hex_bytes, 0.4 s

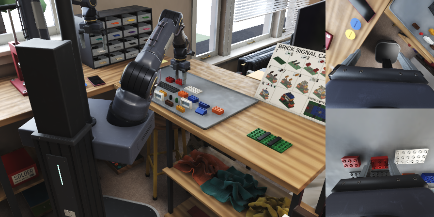R 82 663 1539, 0 100 0, 68 0 -73, 46. L -361 431 1465, 0 100 0, 96 0 -29, 110. Base. Camera 700, -1 48 88, 100 3 0

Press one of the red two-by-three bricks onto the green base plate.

73EBCB67E80480E9C6AB2800800800800800800000800800800
